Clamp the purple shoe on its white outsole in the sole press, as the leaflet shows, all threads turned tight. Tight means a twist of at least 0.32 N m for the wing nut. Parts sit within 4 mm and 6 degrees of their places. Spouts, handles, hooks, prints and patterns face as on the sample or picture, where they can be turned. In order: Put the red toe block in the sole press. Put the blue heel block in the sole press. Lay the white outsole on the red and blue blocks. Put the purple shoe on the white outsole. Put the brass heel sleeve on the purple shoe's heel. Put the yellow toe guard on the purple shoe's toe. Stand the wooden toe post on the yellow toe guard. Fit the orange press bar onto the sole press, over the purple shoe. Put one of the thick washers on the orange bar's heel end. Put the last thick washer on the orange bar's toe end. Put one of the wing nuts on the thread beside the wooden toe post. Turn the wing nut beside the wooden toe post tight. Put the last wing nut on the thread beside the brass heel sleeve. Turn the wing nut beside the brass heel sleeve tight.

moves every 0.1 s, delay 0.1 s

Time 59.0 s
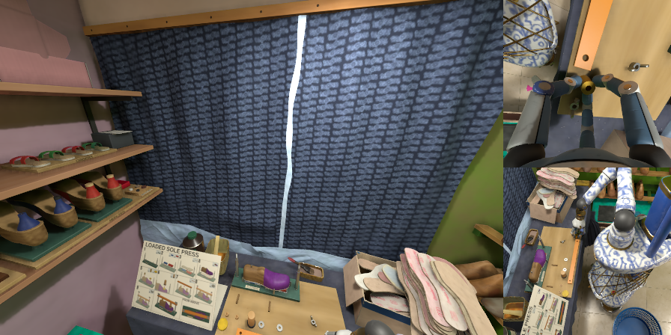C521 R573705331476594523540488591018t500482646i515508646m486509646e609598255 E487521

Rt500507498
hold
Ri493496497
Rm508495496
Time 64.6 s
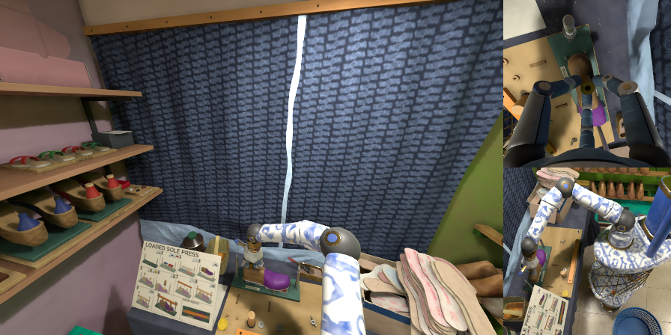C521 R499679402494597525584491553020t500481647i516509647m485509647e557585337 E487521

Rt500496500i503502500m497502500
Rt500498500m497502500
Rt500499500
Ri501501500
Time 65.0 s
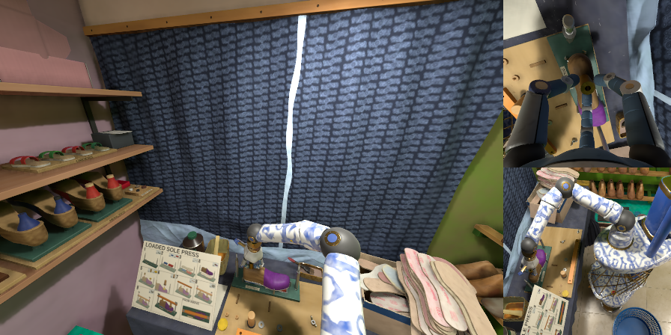C521 R499679402494597525584491553027t500478646i519510647m482510647e557585337 E487521

hold
Rt500499500
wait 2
R500489500t500495500i505503500m495503500
R499478499t500490500i509506500m491506500
R495472493498499499500
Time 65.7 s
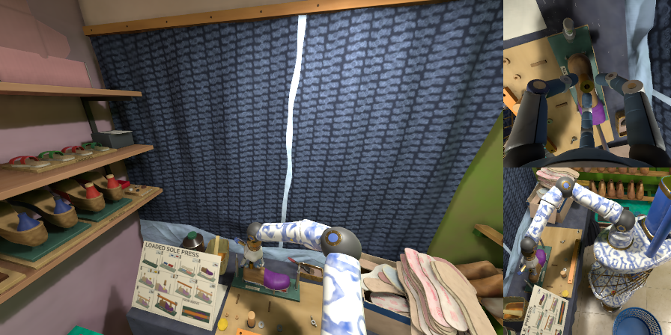C521 R499676402494597525584491553034t500475646i522512647m479512647e557584336 E487521

R489472484496498498500
R481478473496497498500
R476487464495497498500i501500500
R473493459494497498500
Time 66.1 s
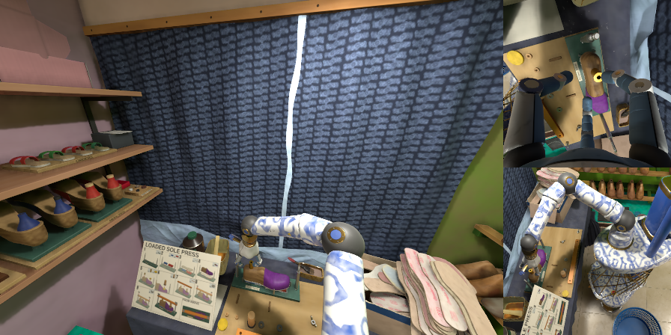C521 R493666394496598520582492556050t500467646i528517647m472517647e556577333 E487521

R472497458494496498500
R471500458494496498500
R472502458494496498500e485498503
R472506459494496498500
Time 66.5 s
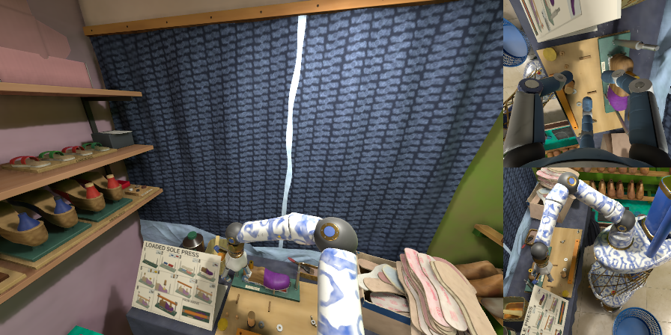C521 R481665376498599513579494561050t500467646i529516647m472517647e550573332 E487521

R473513461494496498500
R478525467494497499500
R483535474495497499500
R490543484496498499500
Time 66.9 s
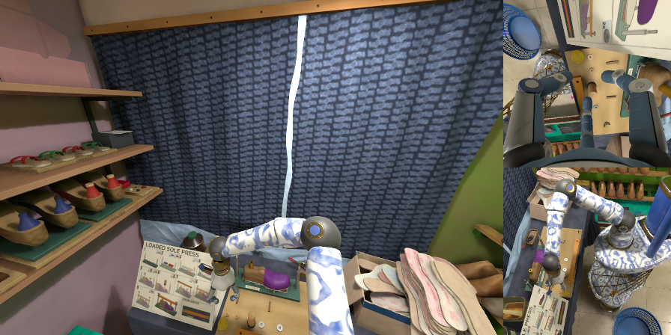C521 R471673360500600505575497566050t500467646i529516647m472517647e542574335 E487521

R495547493497499500500
R499546498
R501541499
R501532499
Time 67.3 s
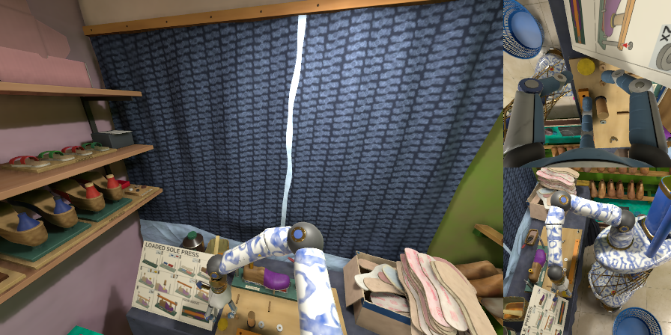C521 R469693357501600501575499567050t500467646i529516647m472517647e536585342 E487521

R500524500e496516507
R500513500e499510504
hold
hold
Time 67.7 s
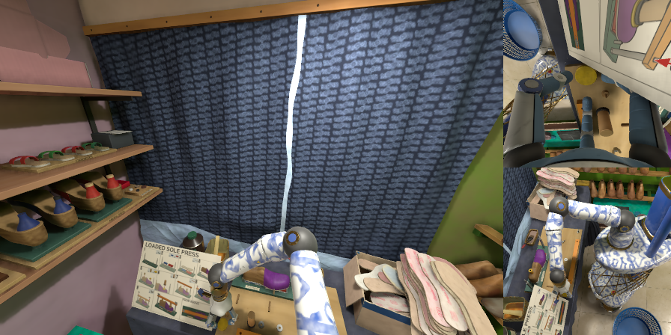C521 R469701357500600501574499567050t500467646i529516647m472517647e534591345 E487521

hold
R500504500500499499500t500502500i497499500m502498500
R499509500t500504499i495497498m505496498
R499512500t500513496i483490493m517490493
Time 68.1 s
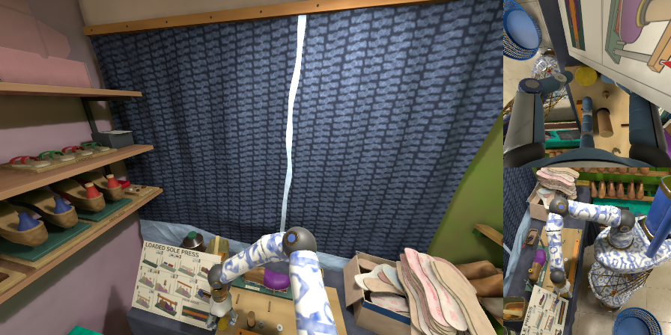C521 R469702357501600501574498567048t500468646i527516647m472516647e533592345 E487521

R500513500t500503499i497498499m504498499
R500511500t500510497i488493496m512493496
R499508500t500494503i508505504m492505504
R500504500
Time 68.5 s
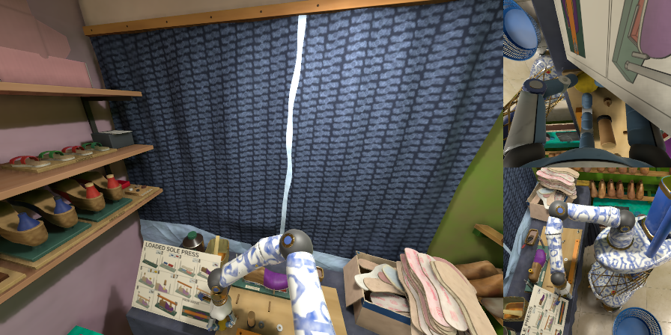C521 R469707357501600501574498567025t500477644i517510643m483509643e531595346 E487521

Rt500491503i511506504m488507504
Ri505503501m487508505
Rt500499500m485508505
Rm484509506
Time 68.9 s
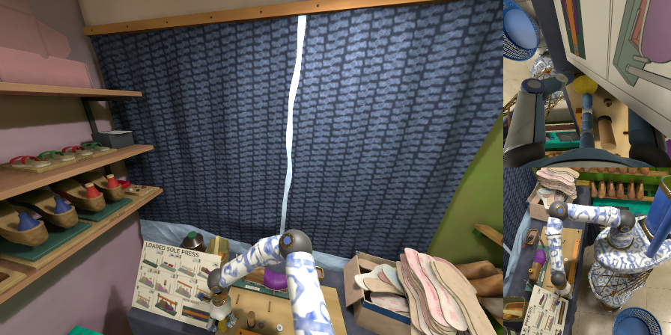C521 R468707357501600501574498567040t500469647i527515647m481511643e531595347 E487521

Ri499500500m484509506
Rm483510506
Rm482510506
Rm481510506
Rm483510506
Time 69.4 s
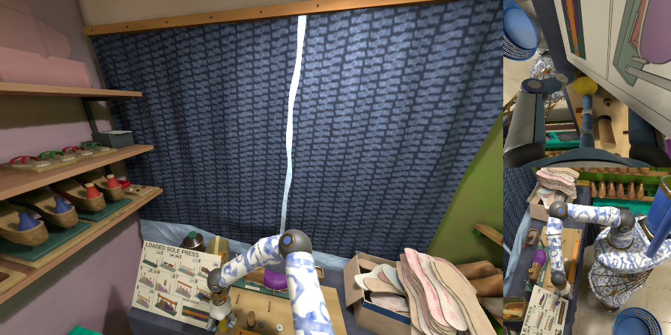C521 R468707357502600501574498567042t500469647i526516647m477514645e531595347 E487521

Rm484509505
hold
R502504500
R501500500
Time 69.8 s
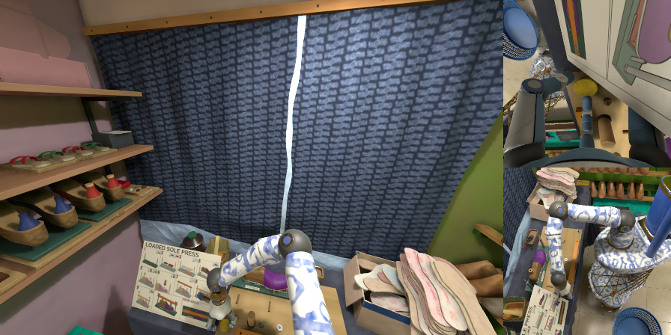C521 R468707357502600501574497567045t500469647i526515647m473515646e531595347 E487521

R501494500501498501500m504498499
R503493498501493501500m511493497
R504496498500491501500m512493497
R504499498500491500500m508495498
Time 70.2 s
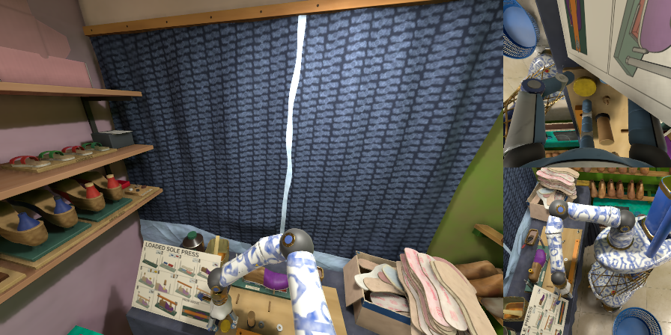C521 R469706357501600502571498571051t500469647i526515647m466520649e532594346 E487521

R503500498500493500500m504498499
hold
hold
hold
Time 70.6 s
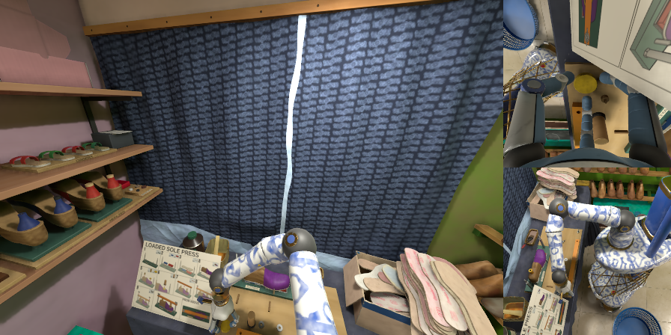C521 R470705356501600502564498577045t500469647i526515647m473515647e533593346 E487521

R502502499500495500500
R504504498499490500500
R504505498499492500500
R502505499
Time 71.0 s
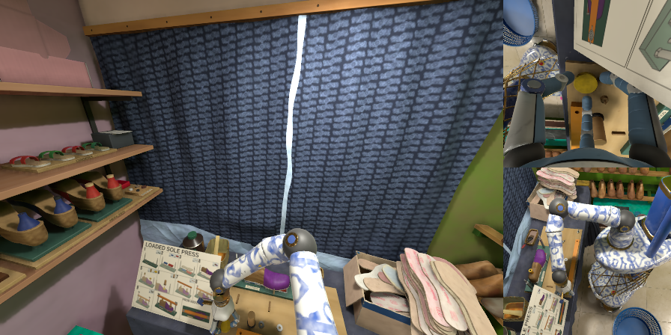C521 R471706356501600502558498581045t500469647i526515647m473515647e534594346 E487521

R500504500
R500503501
hold
hold
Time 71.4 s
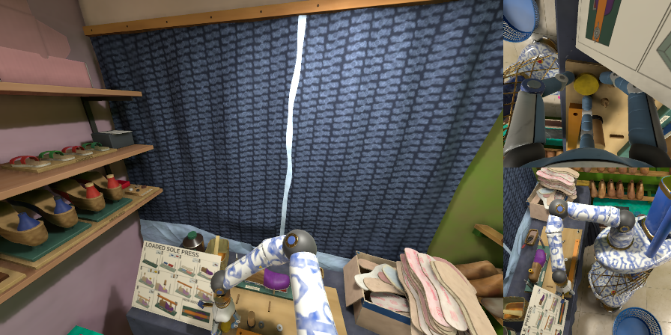C521 R472708356501600501556499583045t500469647i526515647m473515647e534595346 E487521

hold
Rt500505500i496497500m505497500
hold
Rt500505500i496497500m505497500
Rt500500499i496497500m500500499
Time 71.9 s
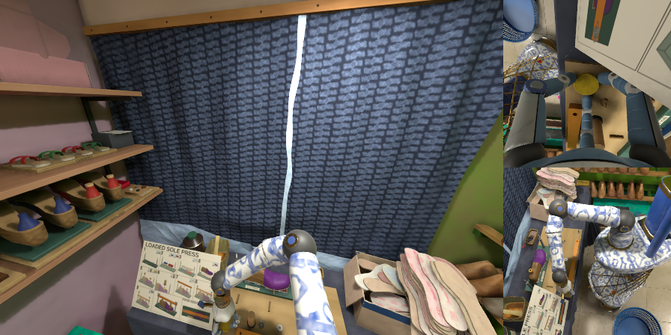C521 R472708356501600501556498583038t500473647i523513647m476514647e534595346 E487521

Rt500504498i496498498m505497498
Rt500508497i492496496m509494496
Rt500506499i495497498m507495498
Rt500505499
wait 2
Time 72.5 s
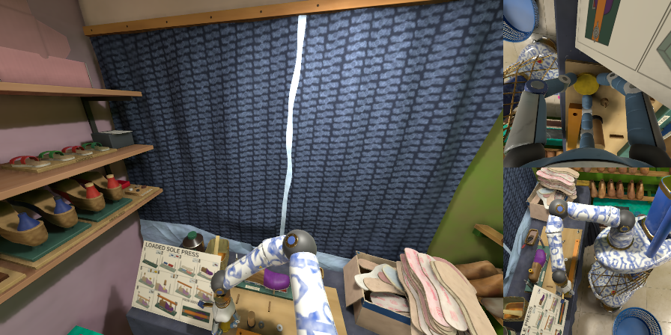C521 R472708356501600501556498583036t500473647i522513646m477514647e534595346 E487521

R501492499
R504483499500501500500
R511474498500502500500
R519468496500503500500e523475487
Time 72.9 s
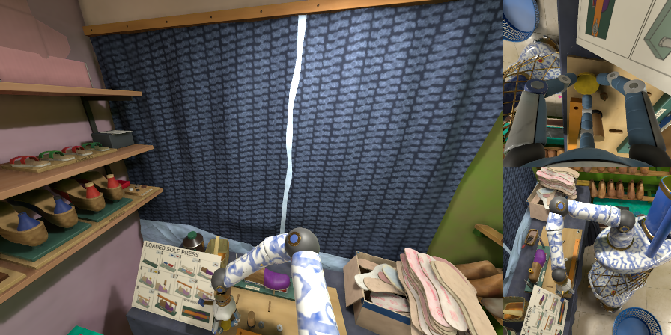C521 R473703355501600501557498582036t500473647i522513647m477513647e535593345 E487521

R527464495500504500500e530473483
R532463496500504500500t500505499i495497498m506497498
R538466502499503500500t500505499i495497498m505498498
R533476507499503500500t500498501i502501501m498502501
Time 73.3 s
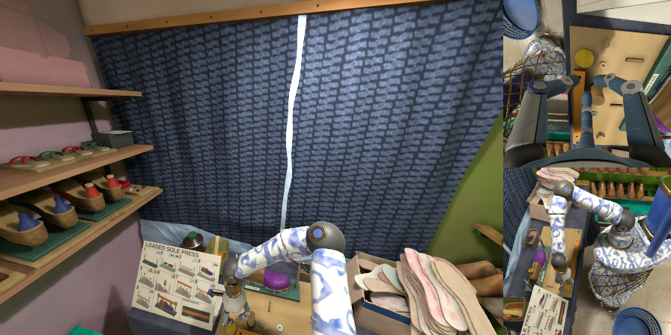C521 R485688354501600502561498579023t500479645i516509645m484509645e547581338 E487521

R518489505t500501500i499499500m501500500
R504498502t500497502i504503503m496502503
Rt500499501i503502502
R499500500500498500500t500494501i507504502m493504502
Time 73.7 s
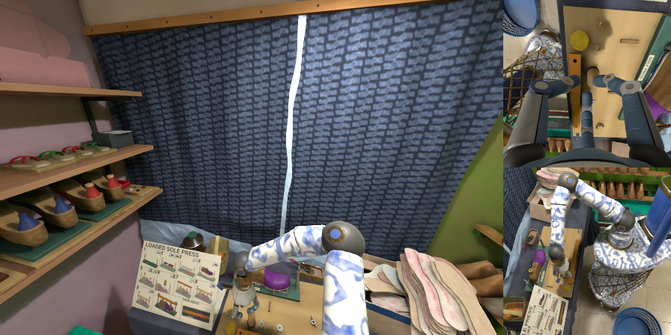C521 R492684355501600501562499578024t500479646i517510646m483510646e555576333 E487521

R495499499500493500500t500490500i509505500m491506500
R490502498500488500500m492505500
R485510498500485500500
R483518497500482500500
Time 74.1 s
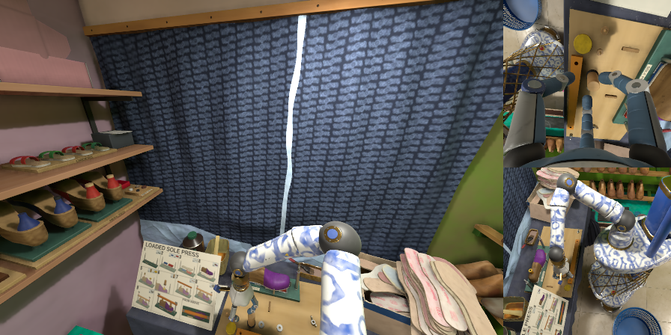C521 R489685355501600501552498585044t500470647i525515646m474515647e554577334 E487521

R481525497500481500500
R481527497500481500500
R484527498501481500500
R488524498501482500500
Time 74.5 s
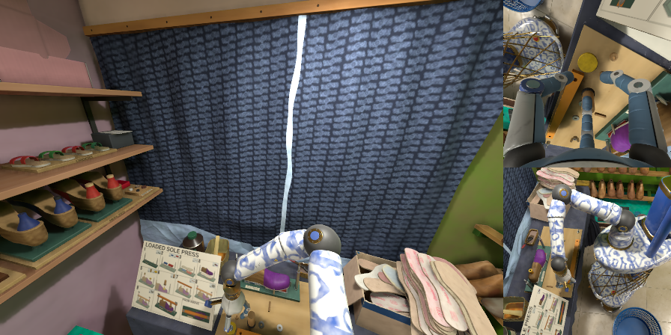C521 R481695354501600501527499596046t500469646i527515646m473516647e547586341 E487521

R493520499500484500500
R497515499500487500500
hold
R500501500
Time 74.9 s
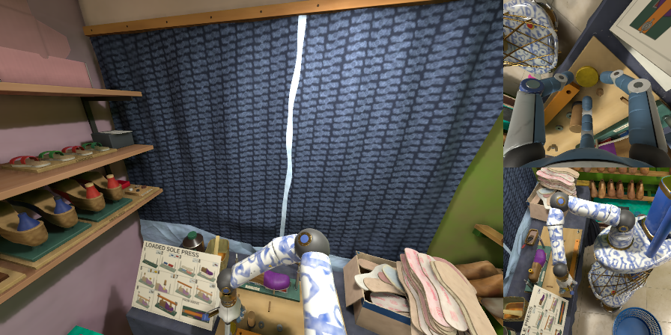C521 R478703354501600501505499600046t500469646i527515646m473516647e542593344 E487521

hold
hold
R500504500
R499507500500499501500
R499509501
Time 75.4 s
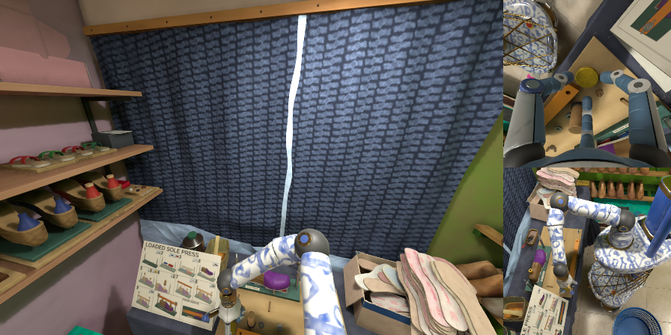C521 R478704354501600502505498600046t500469646i527515646m473516647e542593345 E487521

R500510500
R500508500
R500506500
hold
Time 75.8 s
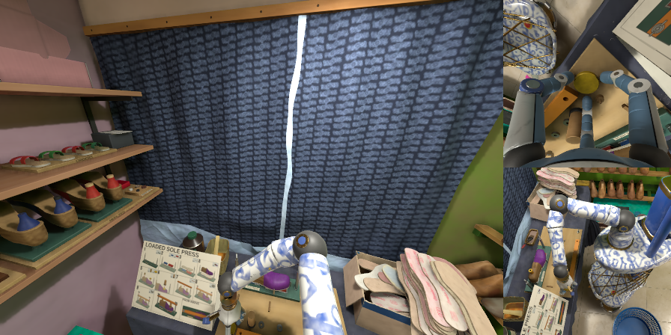C521 R478708354500600502504498600046t500469646i527515646m473516647e541596346 E487521

hold
hold
Rt500505500i496498500m504497500
hold
Rt500505500
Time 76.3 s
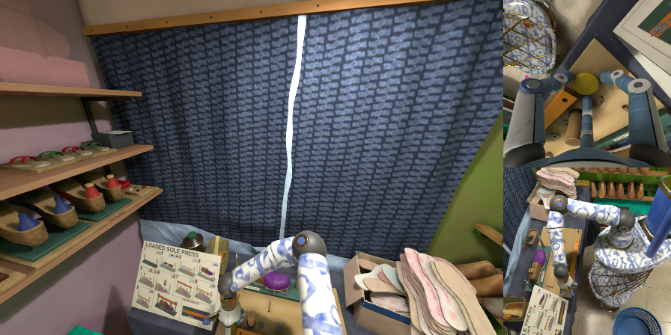C521 R478708354501600502504498600045t500469646i526515646m473516646e541596346 E487521

Rt500505500i496498500m504498500
Rt500501500i499499500m501499500
Rt500504498i495497498m505497498
Rt500506497i492495496m509495496
hold
Ri493496497m507496497
Ri494496498m507496498
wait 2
R500497500
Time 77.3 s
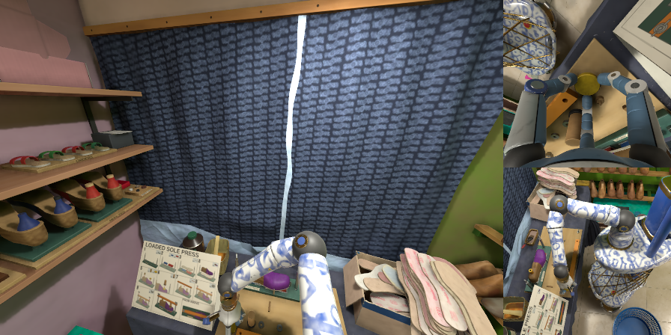C521 R478709354500600502504498600036t500474646i523513646m477514646e541596346 E487521

R500493500e503498499
R500489500t500504499m506496498e503496498
R500489500e502493497
R500493500e501496498
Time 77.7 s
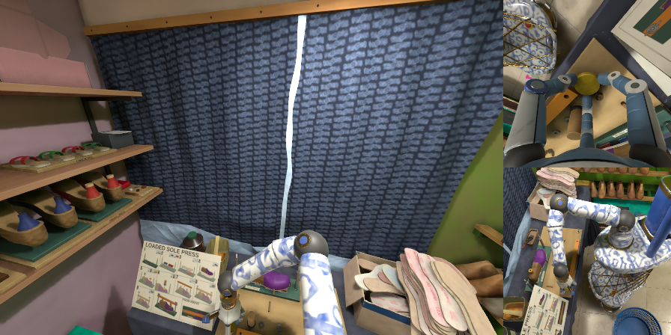C521 R477705354500600502505498600036t500474646i523513646m477514646e542595345 E487521

Re501500500
hold
hold
R500490500500503500500
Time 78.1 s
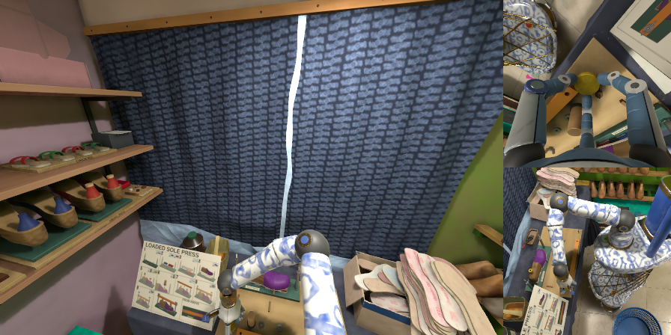C521 R478704354500600502505498600036t500474646i523513646m477513646e543594345 E487521

R501479500500505500500
R504468501500506500500
R509462503500507500500
R520460507500508500500
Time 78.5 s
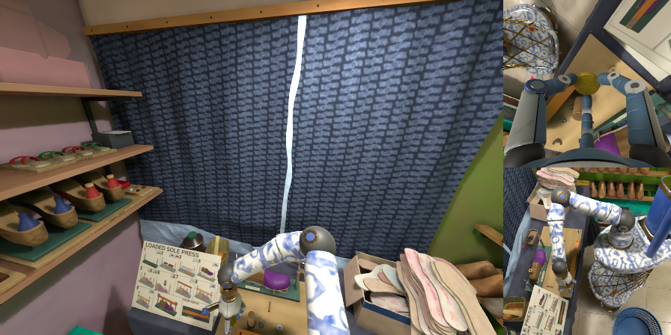C521 R479694354500600502512498599036t500474646i523513646m477513646e545588342 E487521

R531464511500509500500
R542477516499509499500
R548491520499509499500e536497483
R549498526500509500500
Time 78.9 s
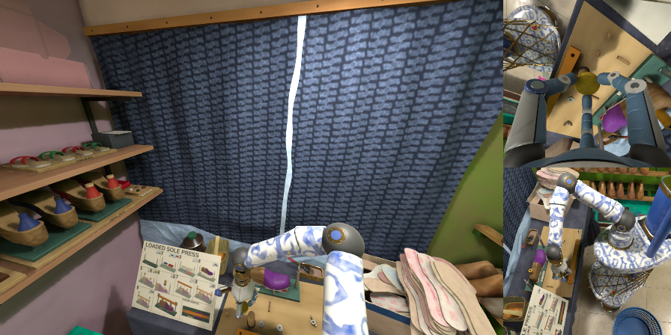C521 R493682359501600501524498597036t500474646i523513646m477513646e556578334 E487521

R547500530500509500500
R544500534500509499500
R541501537500509499500
R540502538500509500500
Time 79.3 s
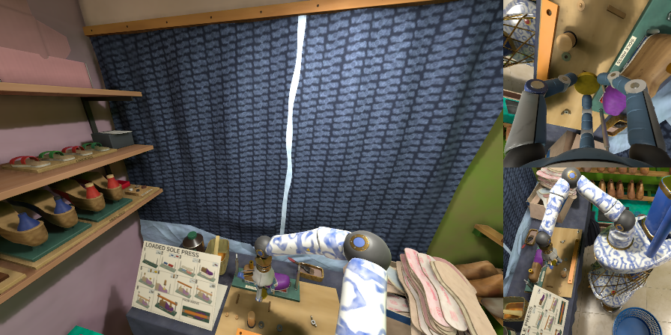C521 R513682372501600501537499593036t500474646i523513646m477513646e569580329 E487521

R539502539501509500500
R536504537501508499500
R531507533501507499500
R523511525500507499500
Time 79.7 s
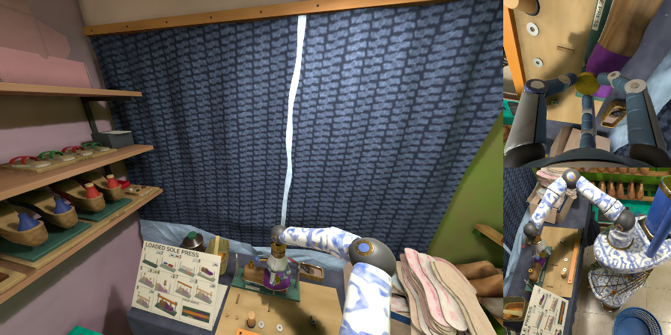C521 R529683388501600500548499587036t500474646i523513646m477513646e573586329 E487521

R515513515500506499500
R506508508
R502503502
hold
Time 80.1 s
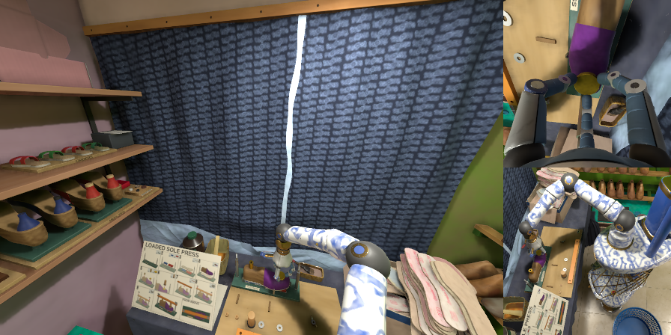C521 R534687394501600500554499584036t500474646i523513646m477513646e574592331 E487521

R500500500
hold
R499502500501500500500
R499505501
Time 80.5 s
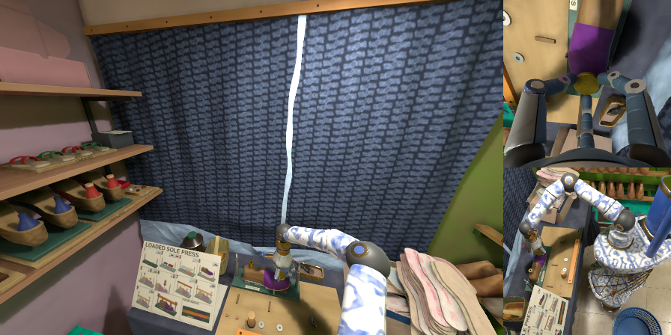C521 R535687394502600500554499584036t500474646i523513646m477513646e574592331 E487521

R500507501
R499508500
R499506500
R499504500
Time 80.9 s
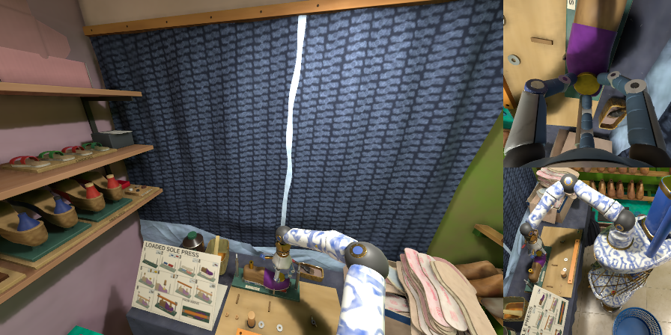C521 R534690394502600501554498584036t500474646i523513646m477513646e574593332 E487521

R500502500
hold
hold
R500501500500501500500t500503499i497498499m503498499
Rt500501500i499500500m501500500
